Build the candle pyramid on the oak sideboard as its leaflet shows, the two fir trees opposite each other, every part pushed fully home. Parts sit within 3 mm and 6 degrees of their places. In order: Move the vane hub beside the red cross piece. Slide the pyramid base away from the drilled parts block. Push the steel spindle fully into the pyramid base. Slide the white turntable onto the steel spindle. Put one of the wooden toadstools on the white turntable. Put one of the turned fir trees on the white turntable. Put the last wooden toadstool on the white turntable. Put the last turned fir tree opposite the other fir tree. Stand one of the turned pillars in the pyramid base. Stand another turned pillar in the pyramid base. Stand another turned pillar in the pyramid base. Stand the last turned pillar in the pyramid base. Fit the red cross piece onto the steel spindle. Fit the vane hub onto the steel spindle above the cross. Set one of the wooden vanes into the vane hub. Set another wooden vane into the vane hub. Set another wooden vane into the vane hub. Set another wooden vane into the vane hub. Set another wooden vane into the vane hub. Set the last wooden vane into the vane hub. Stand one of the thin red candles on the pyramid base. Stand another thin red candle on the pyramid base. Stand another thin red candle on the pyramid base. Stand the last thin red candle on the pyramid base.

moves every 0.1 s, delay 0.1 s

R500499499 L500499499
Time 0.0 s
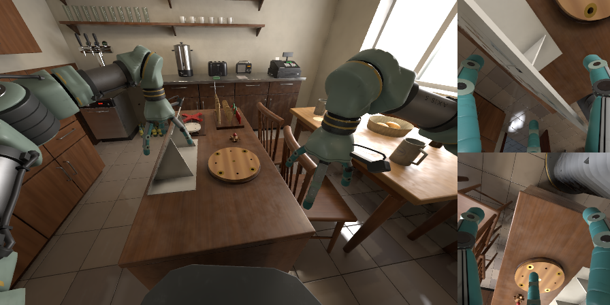C535 R557571321500600500400500504142t500418647i571541647m429541647e617535294 L446570370500600500600500496142t500582647i571459647m429459647e409523311 E502535

R500497499 L500497499
R500493499e499495501 L500493498e503495502
R500487499e499488501 L500486498e502489502
R499480498e499481501 L500479498e502482502
R499474498e499476501 L499474499e503477502
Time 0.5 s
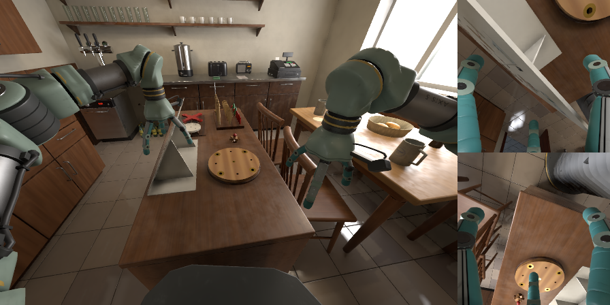C535 R557571321500600500400500504142t500418647i571541647m429541647e617535294 L446569370500600500600500496142t500582647i571459647m429459647e409523310 E502535

R500469498e498472501 L499470499e505473502
R500467499e498470501 L500467499e505471501
R500469499e499472501 L500469498e504473502
R500471499e499473501 L500471498e504474502
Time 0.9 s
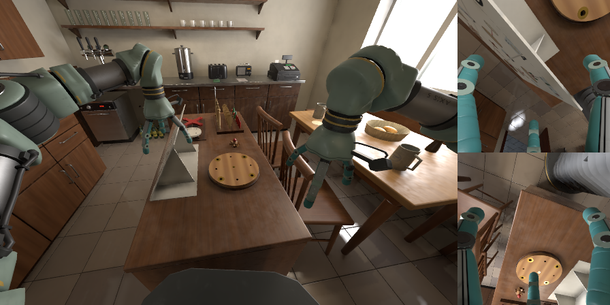C535 R557569320500600500400500504142t500418647i571541647m429541647e617534294 L446568370500600500600500496142t500582647i571459647m429459647e410522310 E502535

R500474499e499475501 L500474498e503476502
R499474499e499476501 L500474499e504476502
R499475499e499477501 L500475499e503477502
R500475499e499476501 L500475499e503477502
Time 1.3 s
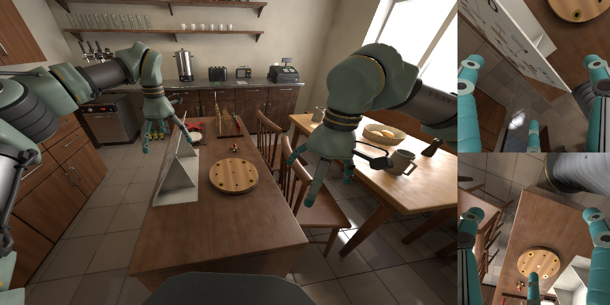C535 R557569320500600500400500504142t500418647i571541647m429541647e617534294 L446568370500600500600500496142t500582647i571459647m429459647e410522310 E502535

R500474498e499476501 L500474498e503477502
R500474498e499476501 L500474498e503477502
R500474498e499476501 L500474498e503477502
R500474499e499475501 L500474499e504476502
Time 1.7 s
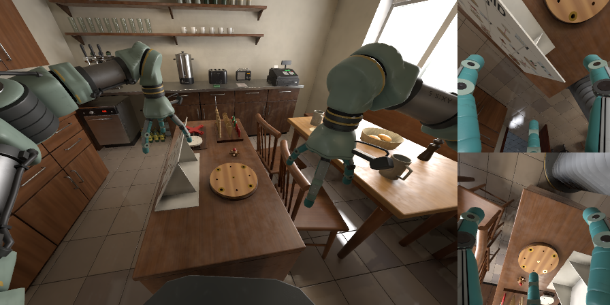C535 R557569320500600500400500504142t500418647i571541647m429541647e617534294 L446568370500600500600500496142t500582647i571459647m429459647e410522310 E502535

R500474499e499475501 L500474499e504476502
R500475499e499476502 L500475499e503477502
R499475499e499476502 L500475498e503476503
R499476499e499477502 L500476498e502477503
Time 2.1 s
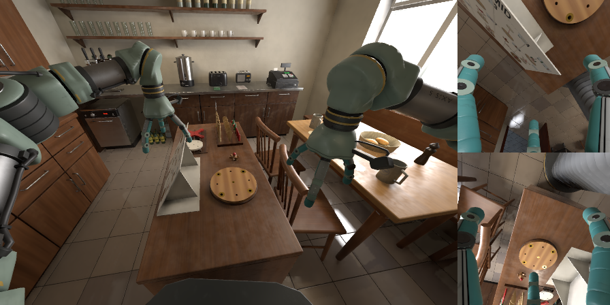C535 R557569320500600500400500504142t500418647i571541647m429541647e617534294 L446568370500600500600500496142t500582647i571459647m429459647e410522310 E502535

R499480498e500480502 L500480498e501480503
R500487498 L499487498
hold
hold
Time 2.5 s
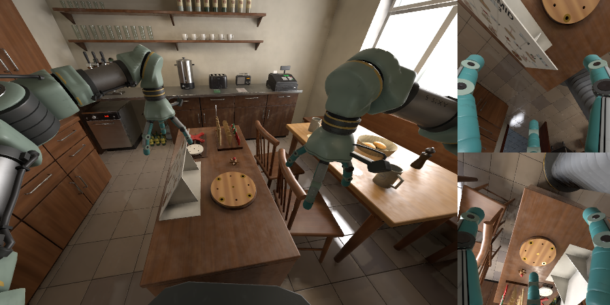C535 R557571320500600500400500504142t500418647i571541647m429541647e617535294 L446570370500600500600500496142t500582647i571459647m429459647e409523310 E502535

hold
hold
hold
hold
